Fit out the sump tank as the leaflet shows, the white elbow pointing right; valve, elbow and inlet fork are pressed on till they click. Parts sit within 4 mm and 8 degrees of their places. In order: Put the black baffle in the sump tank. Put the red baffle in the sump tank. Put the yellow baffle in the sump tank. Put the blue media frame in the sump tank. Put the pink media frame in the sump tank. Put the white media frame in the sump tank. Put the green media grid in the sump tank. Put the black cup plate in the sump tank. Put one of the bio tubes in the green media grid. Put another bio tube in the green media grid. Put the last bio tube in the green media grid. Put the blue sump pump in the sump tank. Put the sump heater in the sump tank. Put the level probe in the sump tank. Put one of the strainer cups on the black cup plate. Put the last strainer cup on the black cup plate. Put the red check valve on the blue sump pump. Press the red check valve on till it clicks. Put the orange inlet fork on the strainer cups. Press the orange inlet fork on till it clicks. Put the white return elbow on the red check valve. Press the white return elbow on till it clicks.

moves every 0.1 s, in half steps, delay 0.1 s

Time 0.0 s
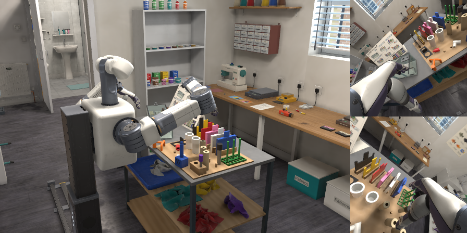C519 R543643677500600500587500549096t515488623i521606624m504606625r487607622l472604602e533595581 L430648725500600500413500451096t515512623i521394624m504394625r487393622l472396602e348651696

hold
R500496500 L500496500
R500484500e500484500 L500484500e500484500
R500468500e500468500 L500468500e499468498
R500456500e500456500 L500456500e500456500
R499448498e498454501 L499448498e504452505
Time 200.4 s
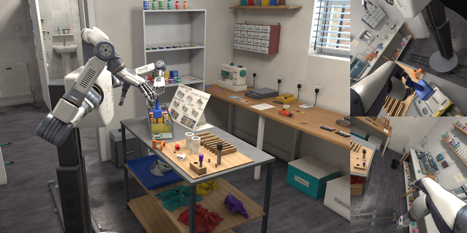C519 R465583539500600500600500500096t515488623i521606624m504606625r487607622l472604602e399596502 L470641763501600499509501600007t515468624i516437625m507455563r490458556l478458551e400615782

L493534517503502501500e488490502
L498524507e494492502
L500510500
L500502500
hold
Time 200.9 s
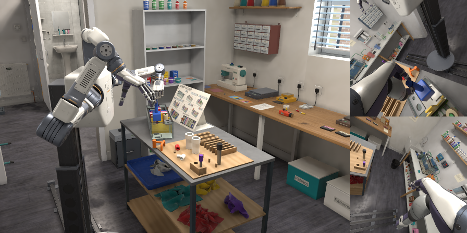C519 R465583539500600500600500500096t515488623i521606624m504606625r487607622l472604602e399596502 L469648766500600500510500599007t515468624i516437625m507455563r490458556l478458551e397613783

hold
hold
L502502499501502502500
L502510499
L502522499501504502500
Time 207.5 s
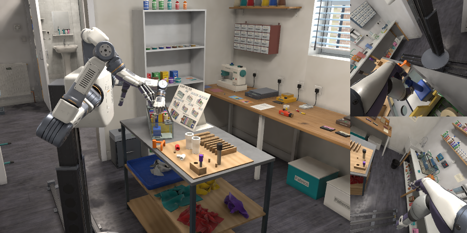C519 R465583538500600500600500500096t515488623i521606624m504606625r487607622l472604602e399596502 L469676766497600501517500599006t515466624i515435625m507455563r490457556l478458551e401612783

L499492498
L501494497500502500500
hold
hold
hold
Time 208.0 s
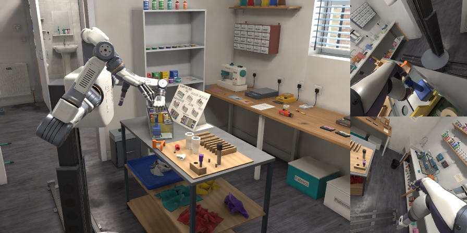C519 R465583538500600500600500500096t515488623i521606624m504606625r487607622l472604602e399596502 L469675766497600501518500598006t514466624i516436625m507455563r490457556l478458551e401612783

hold
hold
hold
hold
L500498500498498501500
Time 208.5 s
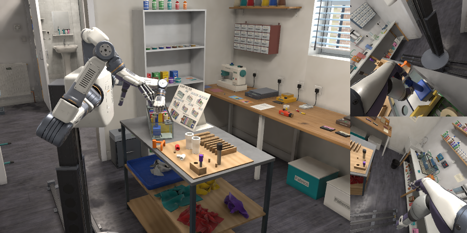C519 R465583539500600500600500500096t515488623i521606624m504606625r487607622l472604602e399596502 L469675766497600501518500598006t514466624i516436625m507455563r490457556l478458551e401612783

L501500502496496499500t503484495
L501502502496496499500
L498504501496498501500
L500506500496498501500
L500506500
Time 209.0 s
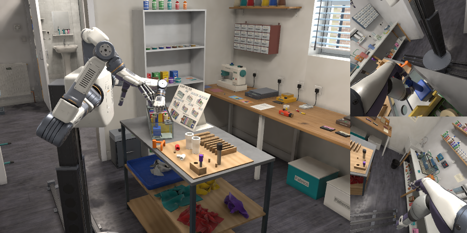C519 R465583539500600500600500500096t515488623i521606624m504606625r487607622l472604602e399596502 L469675767496600498515503599006t515467624i516436625m507455563r490457556l478458551e400613783

L500508500498498501500
L500508500
L500508500
L500508500
L500508500
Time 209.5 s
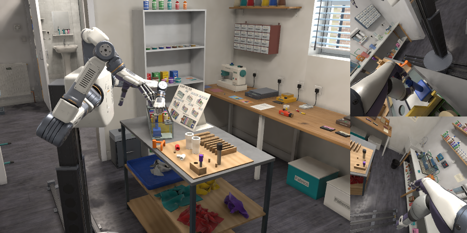C519 R465583539500600500600500500096t515488623i521606624m504606625r487607622l472604602e399596502 L469678767496600496514505599006t515467624i516436625m507455563r490457556l478458551e401614783

L500506500
L499506498
hold
L500506500500500500500
Li502516495
hold
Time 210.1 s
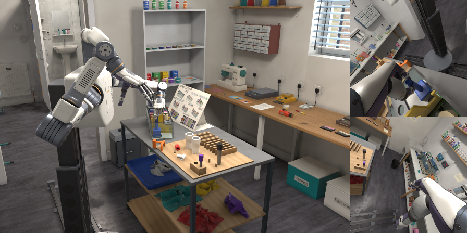C519 R465583538500600500600500500096t515488623i521606624m504606625r487607622l472604602e399596502 L469679767496600496514504599006t516467624i516436625m507455563r490457556l478458551e401615782

hold
L499504498t501491497i501509497
L499498498t500499500i500501500
L500484500t500502500i500498500
L502468499t500504500i500496500
L506442492500498500500t500511500i500491500m500501502r500501502l500501501
L514428483500494500500t500519500i500484500m500501506r500503503l500502504e497476505
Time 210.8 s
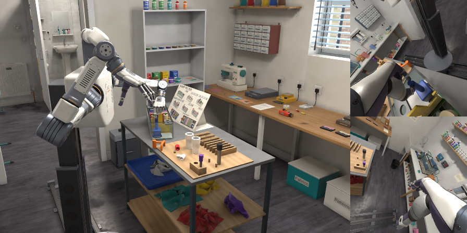C519 R465583539500600500600500500096t515488623i521606624m504606625r487607622l472604602e399596502 L469675767496600496514505599009t516469624i516434625m507455563r490457556l478458551e400613783

L532448461500486500500r500502506l501503504e513468506
L552478439500476500500i499493500m500500506r500500504l501501505e532460507
L558496438502474499500m500500506r500500503e530490501
L555502441502476499500r500500502l500500503e525540492
L554504439500476500500r500500502
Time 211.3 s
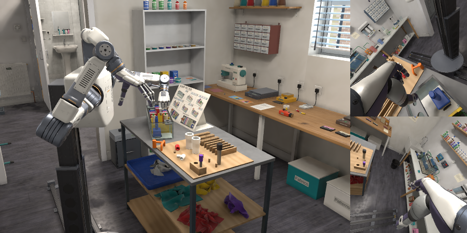C519 R465583538500600500600500500096t515488623i521606624m504606625r487607622l472604602e399596502 L477664757497600496501504600035t516487624i515419625m507457570r490459562l478461556e404607784

L560506432499474498500t499500500r500500502l500500502
L568506424499470498500r500500502
L571504419502470499500r500500502l501500501
L571504419502470499500
L571506419499468498500r500501501
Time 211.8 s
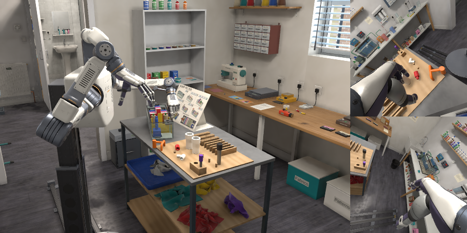C519 R465583539500600500600500500096t515488623i521606624m504606625r487607622l472604602e399596502 L496666736497600497474502596035t515488624i515419625m507457574r490459565l478461559e415624778

L569506421499468498500
L569504421502468499500
L569504421502470499500
L569506421502470499500
L569506421502468499500
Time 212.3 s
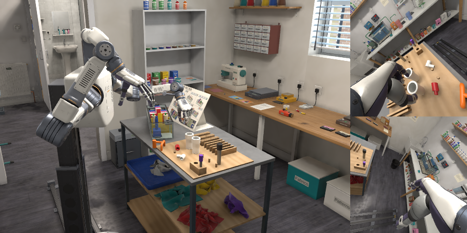C519 R465583539500600500600500500096t515488623i521606624m504606625r487607622l472604602e399596502 L516667714498600497447501585035t515488624i515419625m507457574r490460566l479461559e433636767

L569506421499468498500
L569506421499470498500
L569506421502470499500
L571506419502468499500
L569506421502468499500
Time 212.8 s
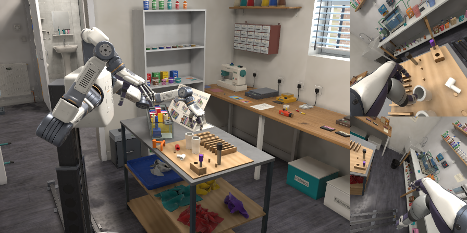C519 R465583539500600500600500500096t515488623i521606624m504606625r487607622l472604602e399596502 L533668694499600498427501568035t515488624i515419625m507457574r490460566l479461559e451642750

L567506422502468499500
L567508422502468499500
L567508422501470497500
L568508424501470497500
L560510432502472499500e543474417
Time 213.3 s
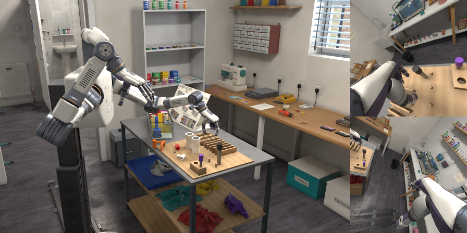C519 R465583539500600500600500500096t515488623i521606624m504606625r487607622l472604602e399596502 L554669670500600499409500541035t515488624i515419625m507457574r490460566l479461559e467642727

L542518453502482499500e529478445
L524524476500490500500
L506520494500494500500
hold
hold
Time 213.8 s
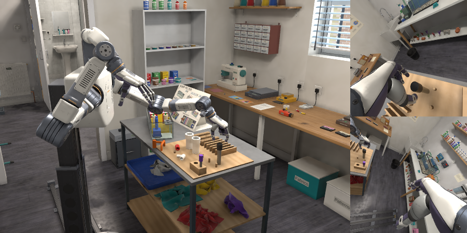C519 R465583538500600500600500500096t515488623i521606624m504606625r487607622l472604602e399596502 L564673659500600500404500527035t515488624i515419625m507457574r490460566l479461559e474638712

hold
hold
L500520500t500495500i500505500
L501536502
L501538502t500495500i500505500
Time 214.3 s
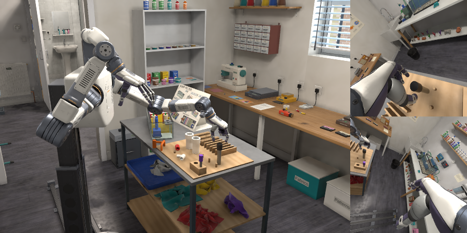C519 R465583538500600500600500500096t515488623i521606624m504606625r487607622l472604602e399596502 L564674659501600500404500526035t515488624i515419626m507457574r490460566l479461559e473639712

L501526502t500496500i500505500
L500516500t500496500i500506500
Li500506500
Lt500497500i500506500
Lt500496500i500506500
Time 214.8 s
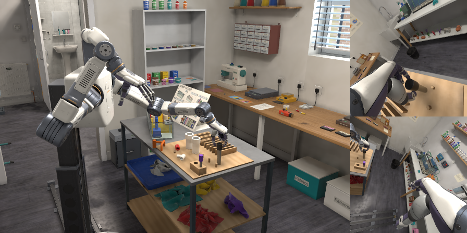C519 R465583538500600500600500500096t515488623i521606624m504606625r487607622l472604602e399596502 L564681659500600500404500526023t515480624i515429626m507457574r490460566l479461559e472641712

Li500506500
Lt500496500i500506500
Lt500498500i500504499
L498498501t501491498i502510497m500500498r500499498l500500499
L499488503500502500500t501484496i502515495m500500497r500500497l500500497
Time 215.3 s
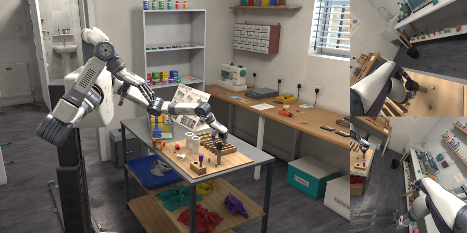C519 R465583539500600500600500500096t515488623i521606624m504606625r487607622l472604602e399596502 L564681659500600500404500526017t515478624i515434626m507457574r490460566l479461559e472641712

L498476507t501482496i502516495m500500497r500500497
L493462523500504500500t501482496i503517495m500500497r500500497l501500497
L482454543500508500500m500500497r500500497
L473456567498514501500m500500497r500500497l501499498
L466464584498516501500m500500497r500500497l500500498
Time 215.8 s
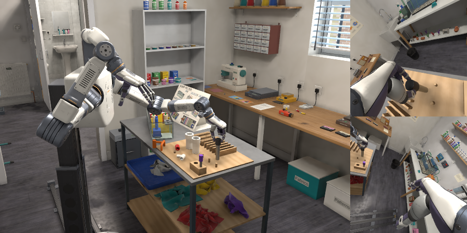C519 R465583538500600500600500500096t515488623i521606624m504606625r487607622l472604602e399596502 L562674664501600500405500530015t515476624i516435626m507456569r490460562l479461556e472640718

L463468596500518500500
L462470598500520500500m500500497r500499497l500500498
L462474598501520502500e462484584
L462474598501518502500m500500497l500499498
L461474596499518503500
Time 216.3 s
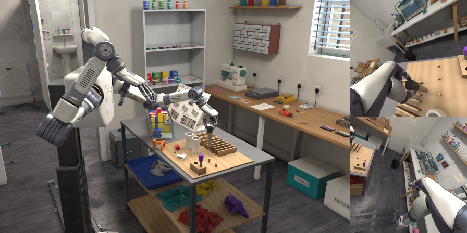C519 R465583539500600500600500500096t515488623i521606624m504606625r487607622l472604602e399596502 L552665689501600500411501546015t515476624i516435626m507456565r491459558l479460553e462639740

L459474595498518501500m500499498r499499499l500499499
L457472596500520500500
L454474594501520502500
L449474590501518502500r500498499l500499500
L444474587500518500500
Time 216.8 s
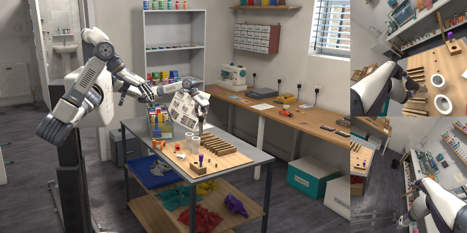C519 R465583539500600500600500500096t515488623i521606624m504606625r487607622l472604602e399596502 L542659713501600500420501559016t515476624i516435626m507455562r490458556l478459551e449633758

L441472584500520500500
L436472581501520502500
L433474578501518502500
L430474577499518503500
L427474574498518501500
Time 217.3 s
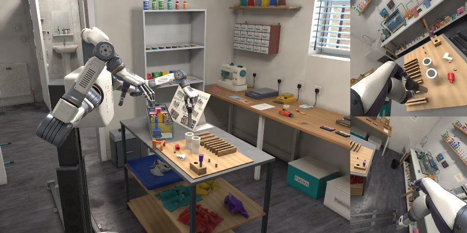C519 R465583539500600500600500500096t515488623i521606624m504606625r487607622l472604602e399596502 L526651736500600500432500573016t515476624i516435626m507455562r490457556l478458551e433626772

L426474572500518500500
L425474574501518502500t503482495
L426476572501518502500
L439484557501516502500e444436522
L452490547501512502500e453424517
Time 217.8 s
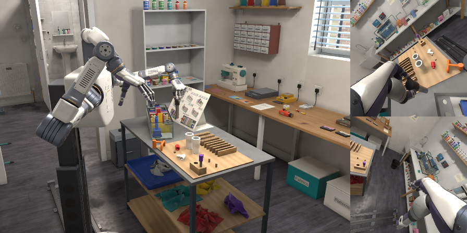C519 R465583539500600500600500500096t515488623i521606624m504606625r487607622l472604602e399596502 L503644759500600500447500584015t516476624i516435626m507455562r490457556l478458551e414612782

L460492538498512501500t501483496i502518494e462382512
L460500538500512500500e472356503
L456514541500510500500e479388494
L460526540500508500500e484450495
L474540525e496492499
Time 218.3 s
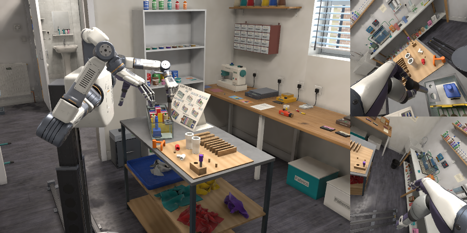C519 R465583539500600500600500500096t515488623i521606624m504606625r487607622l472604602e399596502 L492643769500600500456500590015t517476624i515435626m507455562r490457556l478458551e405583784

L488544514e503506501
L495534506500502500500
L500518500
hold
Lt500483495
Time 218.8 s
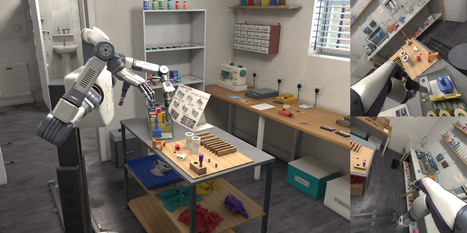C519 R465583539500600500600500500096t515488623i521606624m504606625r487607622l472604602e399596502 L487653774500600500459500591016t517476624i515435626m507455562r490457556l478458551e404583784

hold
L500500500
hold
hold
hold
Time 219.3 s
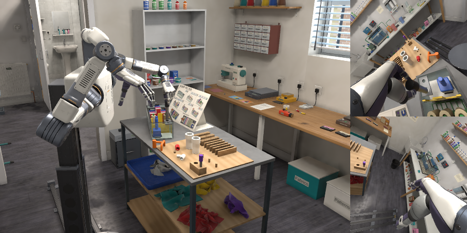C519 R465583539500600500600500500096t515488623i521606624m504606625r487607622l472604602e399596502 L487653774500600500459500591015t516476624i515435626m507455562r490457556l478458551e404583784

hold
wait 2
L500502500
L499504498497500499500
L499504498497500497500
L500504500
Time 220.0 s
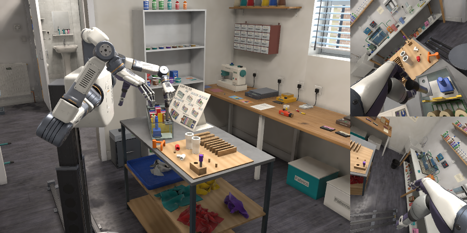C519 R465583539500600500600500500096t515488623i521606624m504606625r487607622l472604602e399596502 L487653774500600499459501591015t516476624i515435626m507455562r490457556l478458551e404583784

L498508501
L500510500
L500510500t500483496
L500506500
L500502500
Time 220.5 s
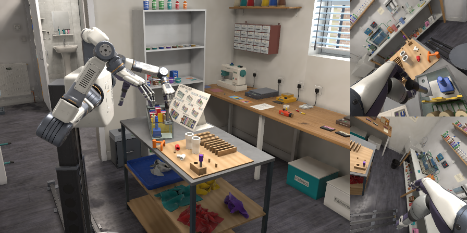C519 R465583539500600500600500500096t515488623i521606624m504606625r487607622l472604602e399596502 L487656774502600498459502591015t516476624i515435626m507455562r490457556l478458551e404584784

hold
hold
L500520500
L500540500501500502500
L500550500
L501552502501500504500
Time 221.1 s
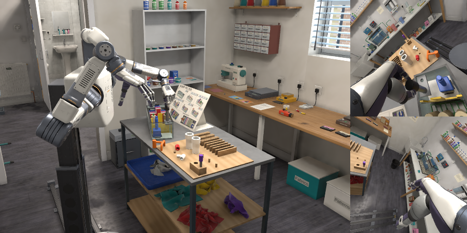C519 R465583538500600500600500500096t515488623i521606624m504606625r487607622l472604602e399596502 L487659774501600499459502591016t515476624i515435626m507455562r490457556l478458551e405587785

L500554500
L500552500501500502500
L500544500501500502500
L500534500
L500526500
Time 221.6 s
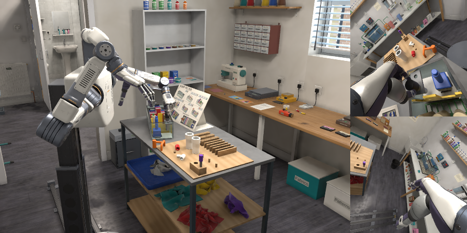C519 R465583539500600500600500500096t515488623i521606624m504606625r487607622l472604602e399596502 L487674774498600499459500591016t515476624i515435626m507455562r490457556l478458551e407599785

L500522500
hold
L500502500
hold
hold
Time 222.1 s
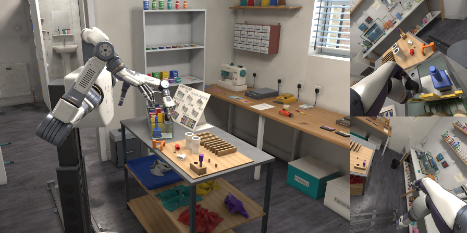C519 R465583538500600500600500500096t515488623i521606624m504606625r487607622l472604602e399596502 L487678774498600499459500591016t515476624i515436625m507455562r490457556l478458551e407602784

L500498500t500487497i502513496
L500492500t500496499i501505499
L500478500t500501500i500499500
L501464497t500503500i500497500
L505448482500496500500t500505500i500495500
L513440462500492500500t500509500i500488500m500501505r500502504l501502503
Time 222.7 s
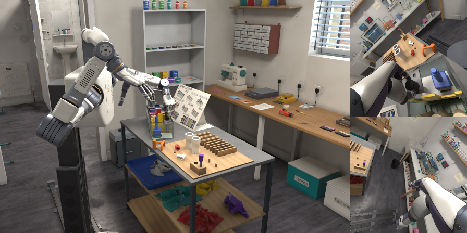C519 R465583539500600500600500500096t515488623i521606624m504606625r487607622l472604602e399596502 L487675774498600499459500591018t515478624i515434626m507455562r490457556l478458551e407599785

L523462434500484500500t500504500i500491500m500501506l500501503
L532492408500478500500m499500506r500502507l500502505
L535506399500476500500m499500506r500500504l500501503
L537508398500476500500t500499500m500500506r500500504
L535508399500476500500m500500504r500500502l501500502
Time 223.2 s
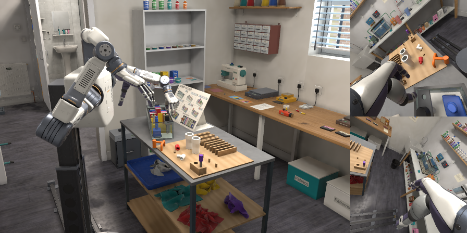C519 R465583538500600500600500500096t515488623i521606624m504606625r487607622l472604602e399596502 L494667755498600500445499584029t515484624i515423626m506456570r490459562l478460556e407597785

L534508397500476500500m500500502r500500502
L536506396500476500500r500500502
L537506398499476498500l500500502
L535508401499476498500r500501501
L537508398500474500500
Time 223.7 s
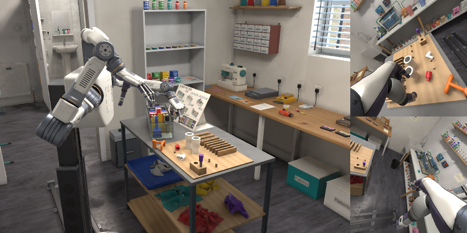C519 R465583539500600500600500500096t515488623i521606624m504606625r487607622l472604602e399596502 L504669727498600500428499570028t515483624i515423626m506456574r490459566l479460558e415617781

L537506398500474500500
L535506399499476498500
L536508396501476497500
L537508398502476499500
L535506399500476500500
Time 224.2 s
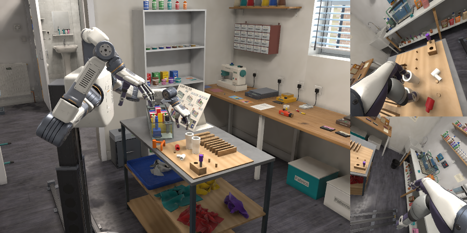C519 R465583539500600500600500500096t515488623i521606624m504606625r487607622l472604602e399596502 L514671698499600499414500552028t515483624i515423626m506456574r490460566l478461560e433637766

L535508399500476500500
L535508399501476497500
L535506399501476497500
L535506399500476500500
L535508399500476500500
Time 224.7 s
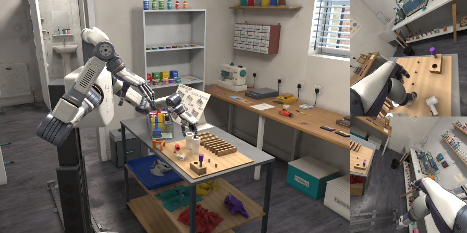C519 R465583539500600500600500500096t515488623i521606624m504606625r487607622l472604602e399596502 L522673673500600499406500533028t515483624i515423626m506456574r490460566l478461560e452650741

L534508397502476499500
L535506399501476497500
L534506401499478498500e539490397
L530508411500480500500
L520516439500486500500
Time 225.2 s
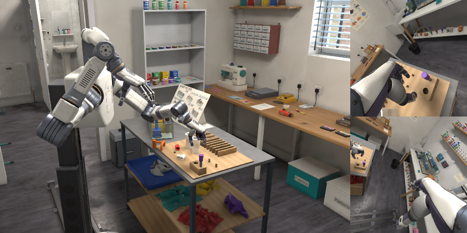C519 R465583538500600500600500500096t515488623i521606624m504606625r487607622l472604602e399596502 L533675643499600500400500509028t515483624i515423626m506456574r490460566l478461560e464651712

L510522465499492498500
L505518488499496498500
hold
hold
hold
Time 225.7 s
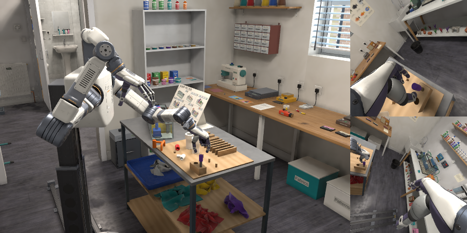C519 R465583539500600500600500500096t515488623i521606624m504606625r487607622l472604602e399596502 L536678633500600500400500501028t515483624i515423626m506456574r490460566l478461560e466650701

hold
L500518500t500495500i500505500
L499534503
L499536503i500506500
L500528500t500496500i500506500
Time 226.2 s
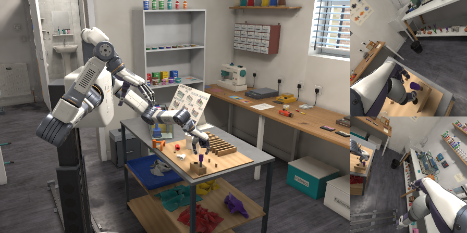C519 R465583538500600500600500500096t515488623i521606624m504606625r487607622l472604602e399596502 L536682633500600500400500501023t515480624i515427626m506456574r490460566l478461560e465651701

L499516498i500506500
Lt500497500i500506499
L500500500t500496500i500506500
Lt500496500i500505500
Lt500496500i500504500
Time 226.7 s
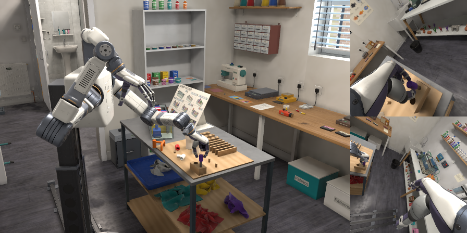C519 R465583538500600500600500500096t515488623i521606624m504606625r487607622l472604602e399596502 L536686633500600500400500501014t515475624i516435625m506456574r490460566l478461560e464653701

Lt500496500i500506500
Lt500499500i500502500
L500498500t500493498i501508497m500500499r500500499l500500499
L500490500t501487496i502514495m500500497r500500497l501500497
L500474500t502482495i503516494
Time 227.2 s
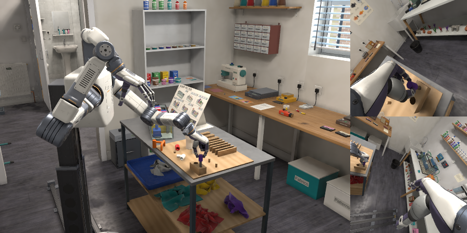C519 R465583538500600500600500500096t515488623i521606624m504606625r487607622l472604602e399596502 L536686634500600500400500501010t515473624i516439626m506456574r490460566l478461559e464653701

L500452500m500500497r500500497l501499497
L500434500i503516494m500500497r500500497
L499420509t501486496i502514495m500500497r500500497l500500498e523472507
L496414520500502500500t500491498i500509497m500500497r500500497l500500498
L491424545500506500500t501493498i500507498m500500497r500500497l500500498
